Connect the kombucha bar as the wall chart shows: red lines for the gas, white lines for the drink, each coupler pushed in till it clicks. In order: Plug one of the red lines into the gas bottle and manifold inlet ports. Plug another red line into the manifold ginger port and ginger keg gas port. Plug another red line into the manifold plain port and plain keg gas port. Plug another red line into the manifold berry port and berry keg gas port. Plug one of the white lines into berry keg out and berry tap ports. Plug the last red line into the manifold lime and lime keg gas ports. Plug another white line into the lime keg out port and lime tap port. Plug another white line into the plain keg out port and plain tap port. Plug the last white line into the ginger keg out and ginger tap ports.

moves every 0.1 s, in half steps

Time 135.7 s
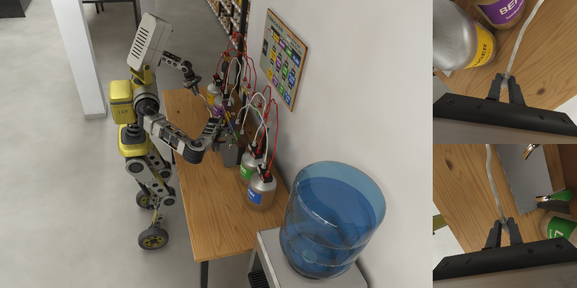C541 R507791577507597522599491506016e481723499 L476791715532595504429527435016e393719731

R504458519529508501500 L506458510483478476500
R504458519529508501500 L506458510483478476500
R506458520527508500500 L510456511483478476500
R511458521527506498500 L514458509485476476500
R517460524527506498500 L520460511485476476500e477492493
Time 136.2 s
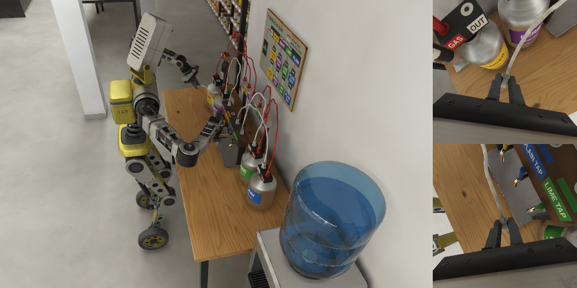C541 R509779583510588546599490497016e475721492 L479779718553585500452530417016e382711729

R521460525527508500500 L524460510483478476500
R522458528527508500500 L528458511483478476500
R525460526527508498500 L528460511483478477500
R525460526527508498500 L530458511485478476500
R525458526529508501500 L530458513485478476500
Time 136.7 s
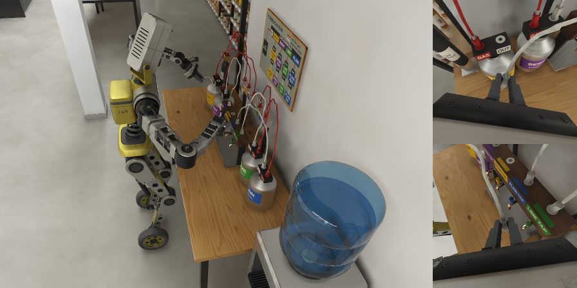C541 R515768590515574566599492487016e473722491 L487768721571570501477524406016e379710727

R525458526527506500500 L528458513483478476500
R525458526527506498500e500500500 L528458513483478476500
R525458526527508498500e500500500 L528458513485478476500
R527458525527508500500e503502503 L528458513485476476500
R525458526527508500500 L528458513483476476500
